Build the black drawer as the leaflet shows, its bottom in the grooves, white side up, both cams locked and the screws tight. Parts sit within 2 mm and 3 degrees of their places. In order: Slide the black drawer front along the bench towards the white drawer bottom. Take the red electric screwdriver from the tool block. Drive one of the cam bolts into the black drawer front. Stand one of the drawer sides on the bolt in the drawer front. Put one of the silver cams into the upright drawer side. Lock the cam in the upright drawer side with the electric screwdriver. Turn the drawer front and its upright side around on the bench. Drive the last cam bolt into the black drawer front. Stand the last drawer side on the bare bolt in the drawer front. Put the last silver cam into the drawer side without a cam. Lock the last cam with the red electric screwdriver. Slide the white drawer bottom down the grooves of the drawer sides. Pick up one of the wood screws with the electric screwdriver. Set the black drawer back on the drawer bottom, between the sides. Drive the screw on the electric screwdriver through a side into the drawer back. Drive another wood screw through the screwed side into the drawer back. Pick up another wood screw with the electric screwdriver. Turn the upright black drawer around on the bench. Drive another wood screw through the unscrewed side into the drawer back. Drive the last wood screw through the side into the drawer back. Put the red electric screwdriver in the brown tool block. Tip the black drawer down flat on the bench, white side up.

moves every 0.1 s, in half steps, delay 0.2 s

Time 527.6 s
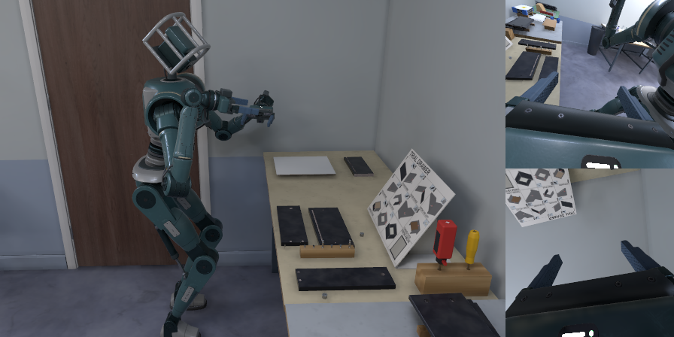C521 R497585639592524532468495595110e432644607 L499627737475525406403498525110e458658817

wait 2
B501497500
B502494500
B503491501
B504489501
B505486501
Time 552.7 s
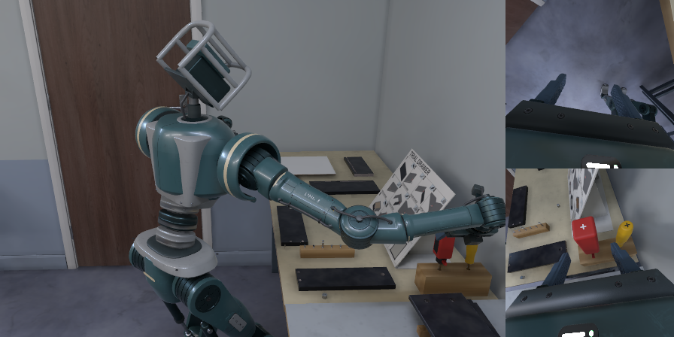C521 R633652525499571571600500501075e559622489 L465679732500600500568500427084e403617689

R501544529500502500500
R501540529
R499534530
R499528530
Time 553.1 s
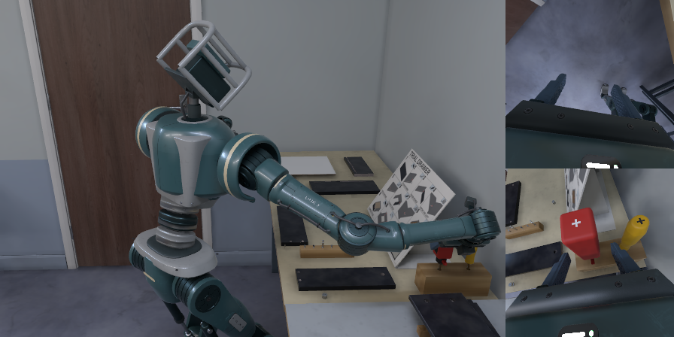C521 R633662531500571571600500500075e558627491 L465679732500600500568500427084e403617689

R501516519
R500506507
hold
R499500498500500500460
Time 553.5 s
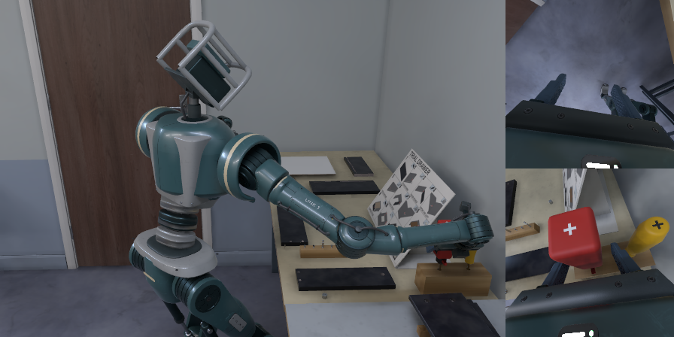C521 R633666535500571571600500500075e558630493 L465679732500600500568500427084e403617689

R502500499500500500460
R502500499500500500460
R500500500500500500460
R500500500500500500460
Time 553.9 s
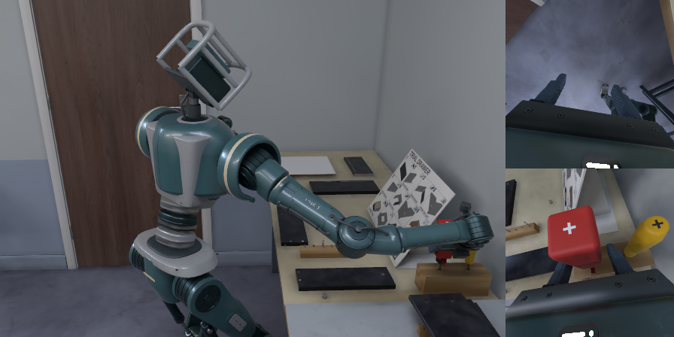C521 R633666535500571571600500500053e558630493 L465679732500600500568500427084e403617689

R500500500500500500460
R502498499502500499460
R502498499502500499490
R503498500500500500490
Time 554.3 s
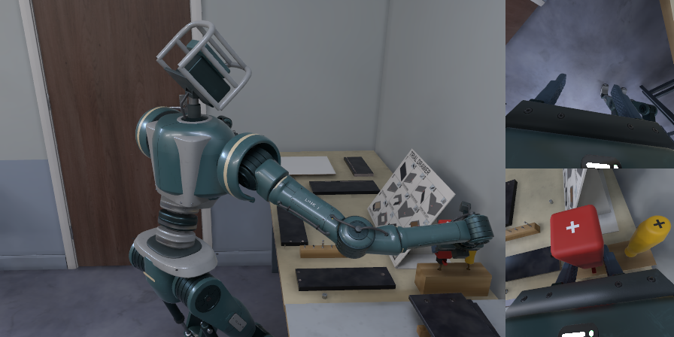C521 R633666535499571571600500501042e558630493 L465679732500600500568500427084e403617689

R503498500499500498490
hold
hold
hold
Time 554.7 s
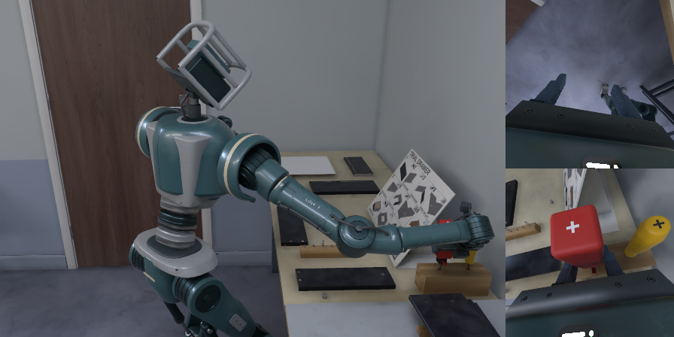C521 R633666535499571571600501501042e559629493 L465679732500600500568500427084e403617689

hold
R502480499e499500498
R502458499
R500442500
R500436500
R500434500
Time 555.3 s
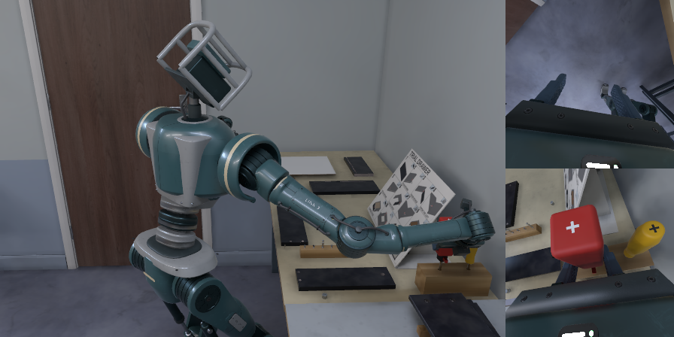C521 R633661535499571570600500501042e559628492 L465679732500600500568500427084e403617689

R499434498
R499438498
R499446498
R500464500
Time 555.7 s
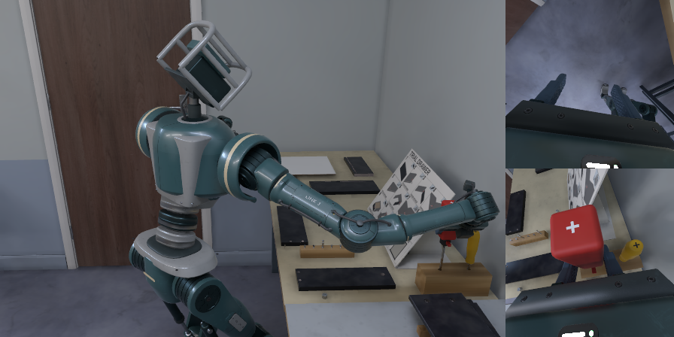C521 R633647535500571570600500501042e560622490 L465679732500600500568500427084e403617689

R500482500
R500492500
hold
hold
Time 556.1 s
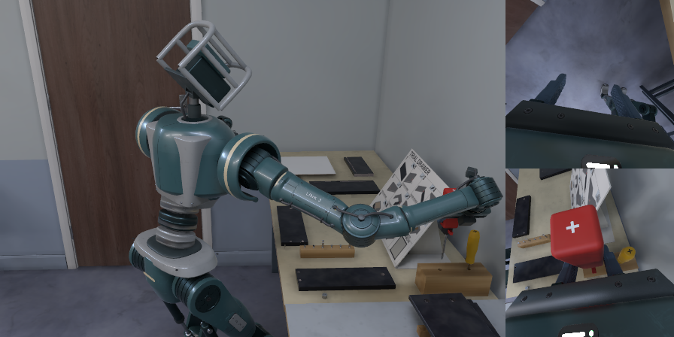C521 R633641535500571571600500500042e561620490 L465679732500600500568500427084e403617689

hold
R498476501
R498450501
R499436498e512480511
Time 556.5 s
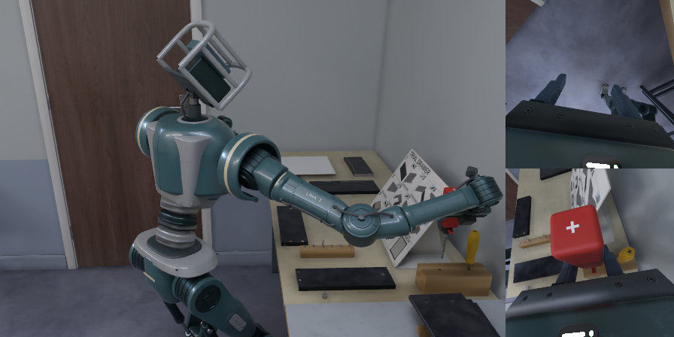C521 R633640535500571571600500500042e561620490 L465679732500600500568500427084e403617689

R499442498
R500466500
R500486500
hold
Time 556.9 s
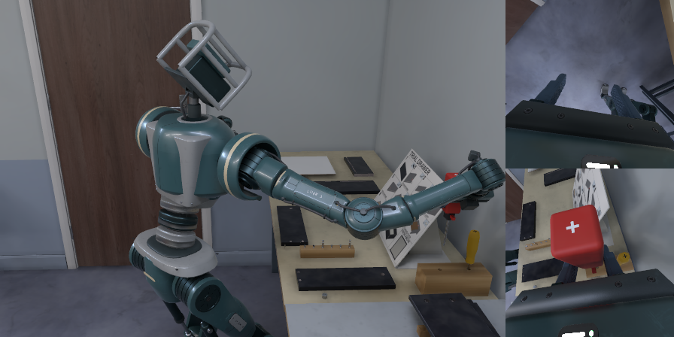C521 R633629535500571571600500500042e563616492 L465679732500600500568500427084e403617689

hold
B501501499
B503504495
B505508490
B508511485
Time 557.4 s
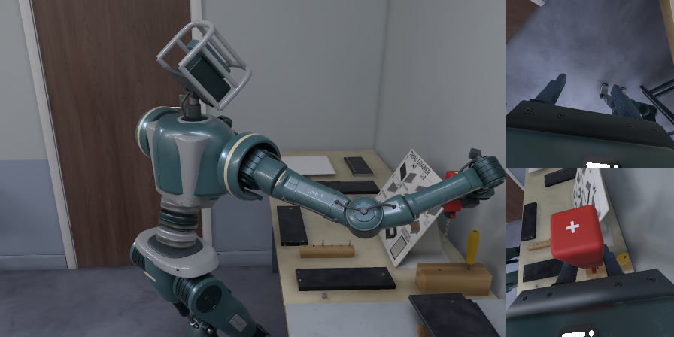C521 R633629535500571571600500500042e563616492 L465679733500600500568500427084e404617690

B511515480
B514519475
B516523470
B519525466
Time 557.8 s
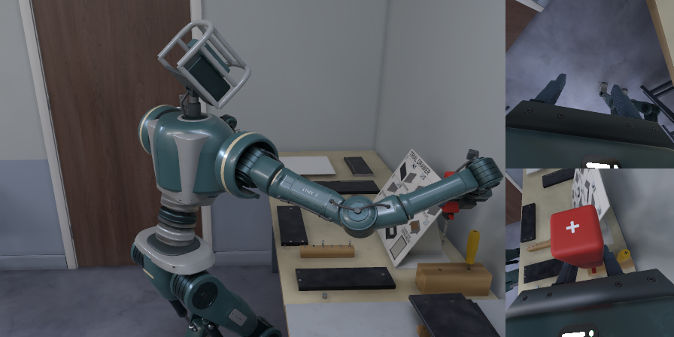C521 R631629532503571571600500495042e557616494 L472679738500600500564500423084e410617700

B521528462
B523531459
B525533456
B526534453
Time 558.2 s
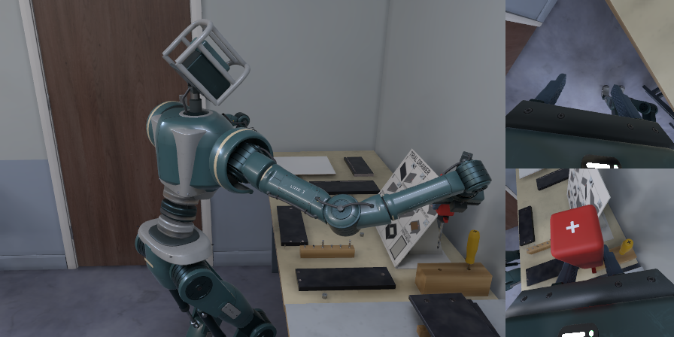C521 R625629527511571570599500485042e547616497 L489679748500600500556500417084e423617718

B528536451
B528537450
B529538449
B529538448
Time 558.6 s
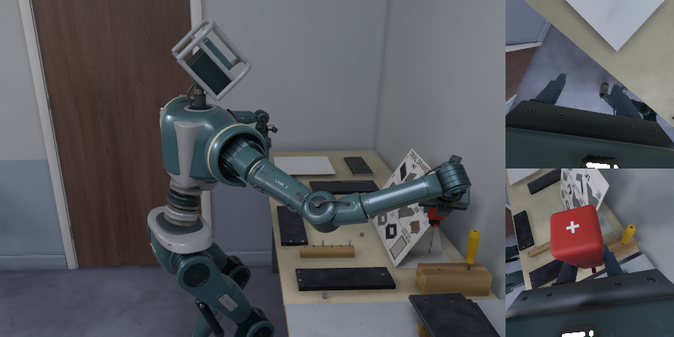C521 R616629522521571568596500471042e535616502 L513679760500600500544500410084e444617739

B529538449
B528537450
B528536451
B527535452
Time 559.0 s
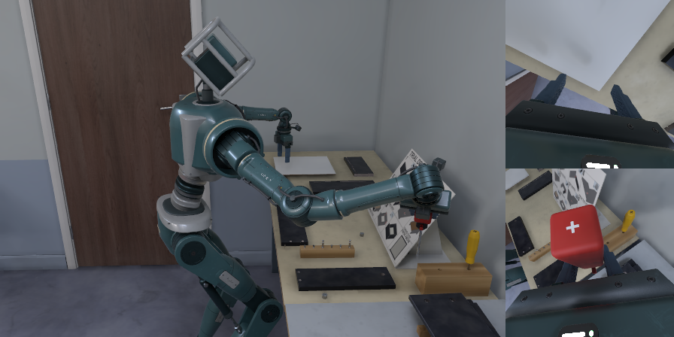C521 R606629518531571564590500457042e523616510 L540679768500600500530500404084e469617758

B526533455
B524531458
B522529461
B519526464
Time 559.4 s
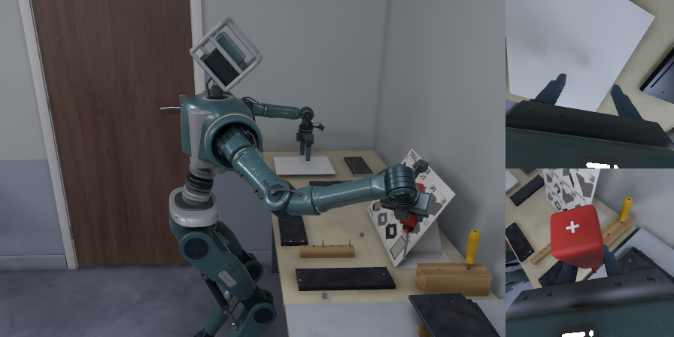C521 R597629515539571559583500445042e514616519 L566679772500600500516500401084e494617772

B516523469
B514520473
B512517478
B510513483
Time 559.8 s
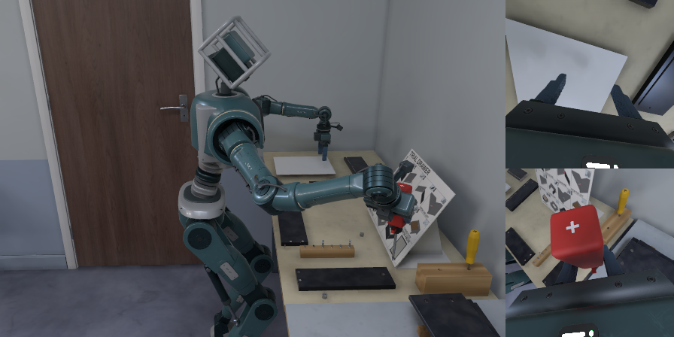C521 R589629513545571555577500437042e507616526 L585679773500600500506500400084e512617779

B507509488
B503505493
hold
hold
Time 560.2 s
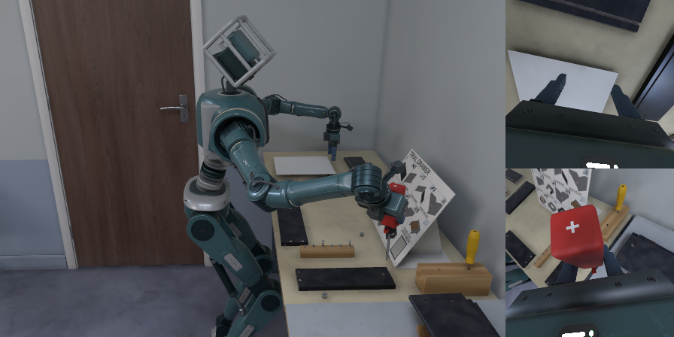C521 R586629513547571552574500433042e505616529 L594679772500600500501500400084e519617782

hold
hold
hold
R491504529500498500500e480520499
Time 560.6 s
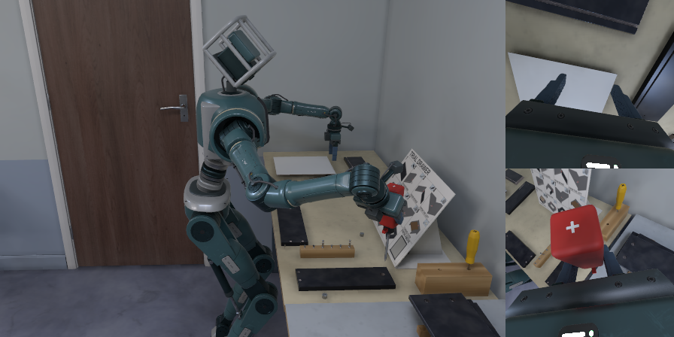C521 R586629513547571552574500433042e505616529 L594679772500600500501500400084e519617782

R480508558500496500500e457536498
R473512576500494500500e452546502
R468512584502492499500
R466518595502492499500
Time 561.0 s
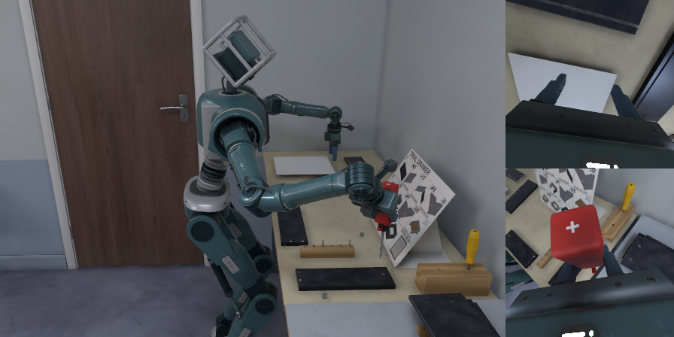C521 R583630523546571553576499435042e498622529 L594679772500600500501500400084e519617782

R464518599502492499500
R464516601502492499500
R464518601502490499500
R464518601502490499500
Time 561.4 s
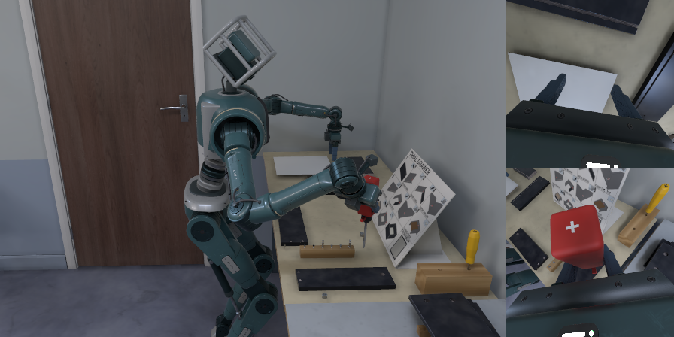C521 R576634543544570556579499439042e491635533 L594679772500600500501500400084e519617782

R468516594503492500500e485546528
R471514584503494500500
R482508554500494500500
R491504526500496500500
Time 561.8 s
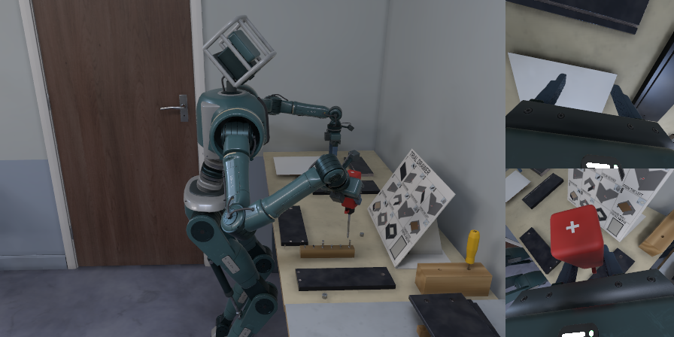C521 R569638563541570559582499443042e487645538 L594679772500600500501500400084e519617782

R497500510
hold
hold
R503500505
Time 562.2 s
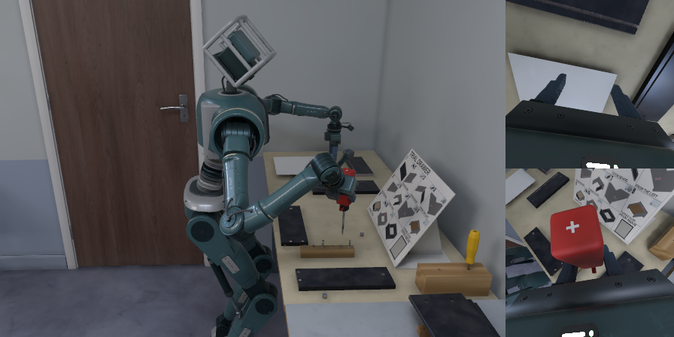C521 R567639567540570559583499445042e486646539 L594679772500600500501500400084e519617782

R517510527
R531520551
R539524563
R538524561
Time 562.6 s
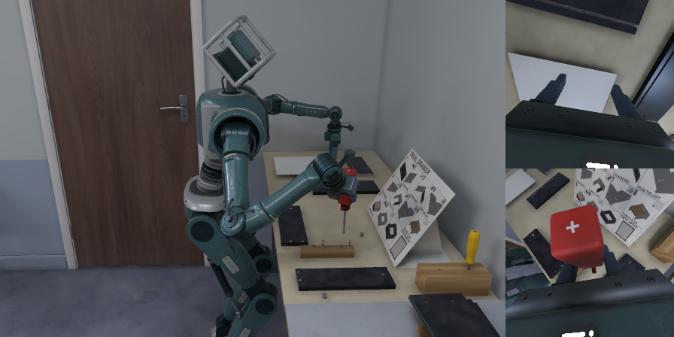C521 R571641572540570559583499445042e488646539 L594679772500600500501500400084e519617782

R526530543
R513534522
R504526509
R502512503
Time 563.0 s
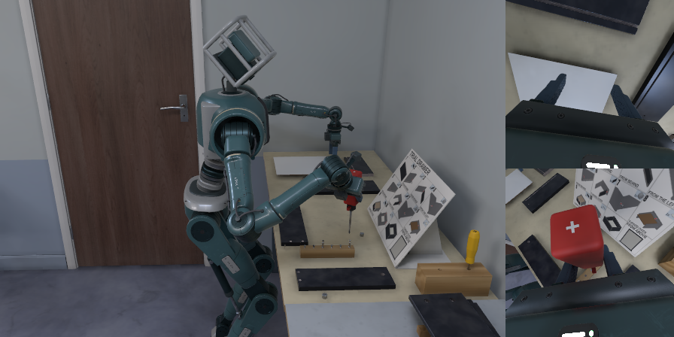C521 R577648582540570559583499445042e491648541 L594679772500600500501500400084e519617782

R501502502
R500500500
hold
hold
hold
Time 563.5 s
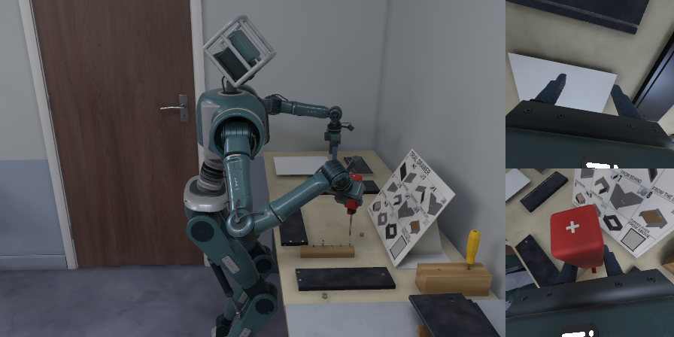C521 R577650582540570559583499445042e490648541 L594679772500600500501500400084e519617782

R499506498e500508507
R500514497
R500514497
R499508498
R500506500
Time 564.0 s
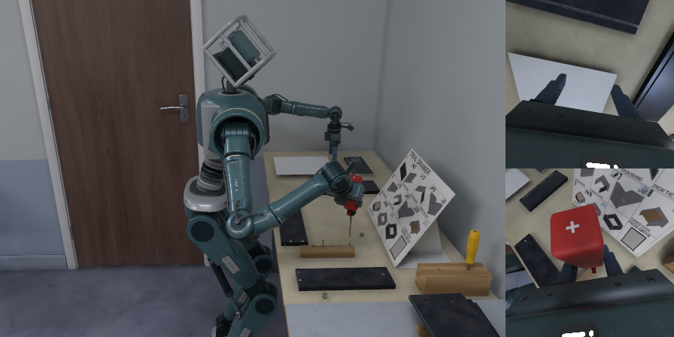C521 R577652582540570560583499445042e490650542 L594679772500600500501500400084e519617782

R500506500
R500508500
R500508500
hold
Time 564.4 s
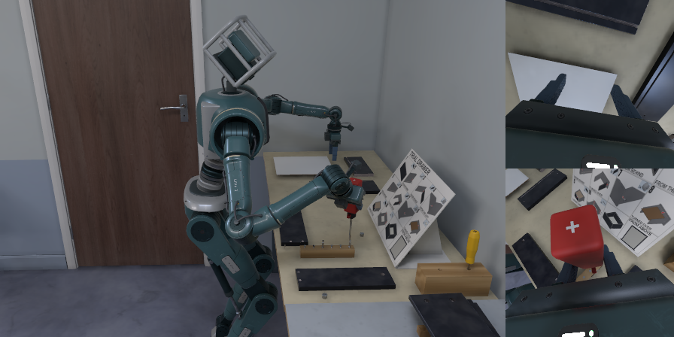C521 R577653582540570559583499445042e489651543 L594679772500600500501500400084e519617782

hold
hold
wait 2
R500486500
R500476500
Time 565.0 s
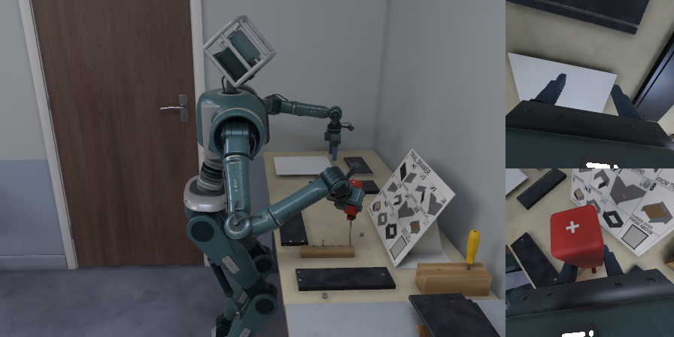C521 R577655582540570559583499445042e489651543 L594679772500600500501500400084e519617782

R497470500
R497472500
R500482500
hold
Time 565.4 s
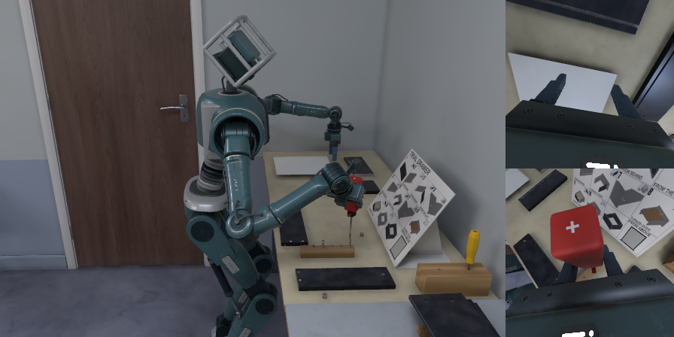C521 R577650582540570559583499445042e490649542 L594679772500600500501500400084e519617782

R500496500
R500496500
hold
hold
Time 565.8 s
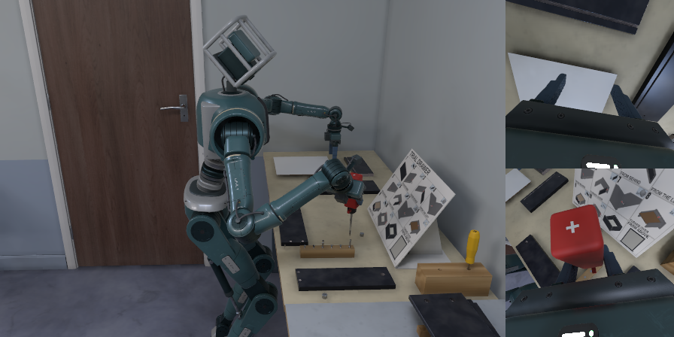C521 R577648582540570559583499445042e491648541 L594679772500600500501500400084e519617782

R502506503
R505514507498500501500
R507520510
R509516509498500501500
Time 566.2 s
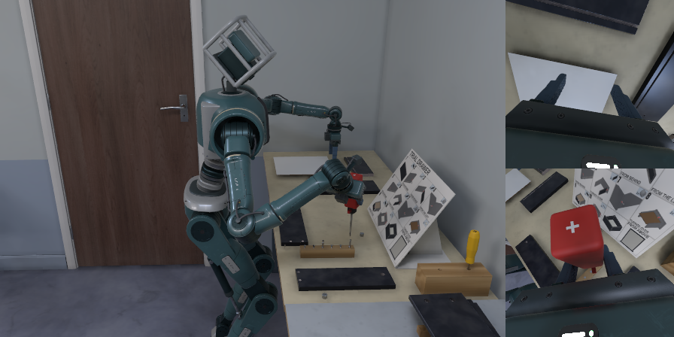C521 R577650583540570559583499445042e491649542 L594679772500600500501500400084e519617782

R505512504
R501508502
R498508501
R498510501
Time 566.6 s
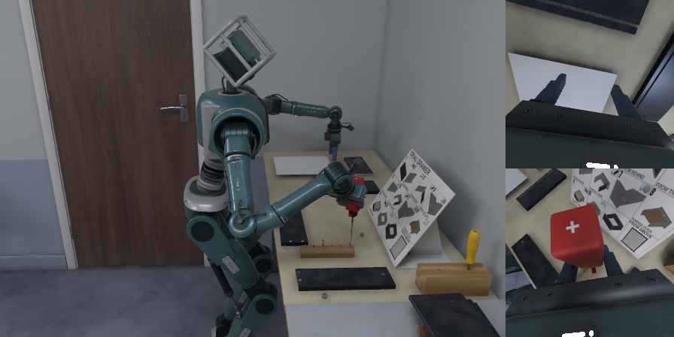C521 R579653584539571559583499445042e491649542 L594679772500600500501500400084e519617782

R500514500
R500518500498500501500
R500520500
hold
